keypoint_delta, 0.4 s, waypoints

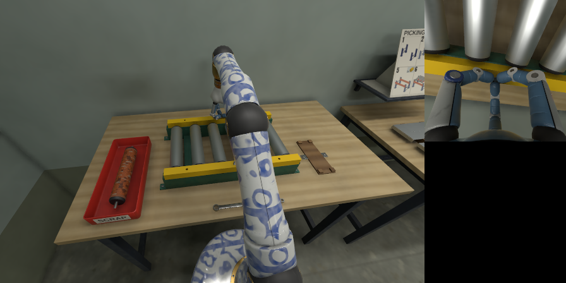R 38 458 626, 0 100 -1, -98 1 20, 7, tips 0 -12 132, 10 6 132, -10 5 131. Base. Camera 556, 0 70 71, 100 0 0

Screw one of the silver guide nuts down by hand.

R500499500480501488515501513t500512492i485491487m516492487 B500500500
